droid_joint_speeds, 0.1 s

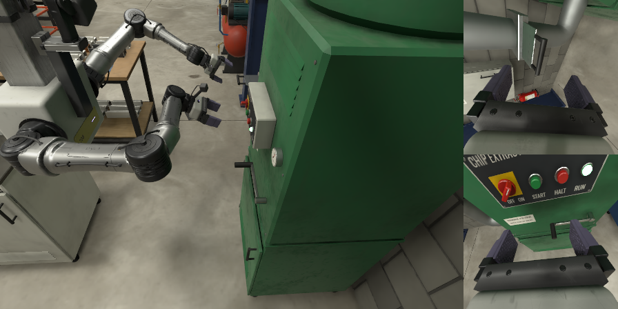R joints 98 16 -94 107 -148 89 -86, 587 22 1209, 91 1 -42, 1 -100 0, 94. L joints -44 120 29 101 45 -25 -15, 637 449 1177, 86 1 -50, -50 0 -86, 94. Torso joints 392. Base. Camera 581 -775 1771, 7 71 -70, 100 -5 4

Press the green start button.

done
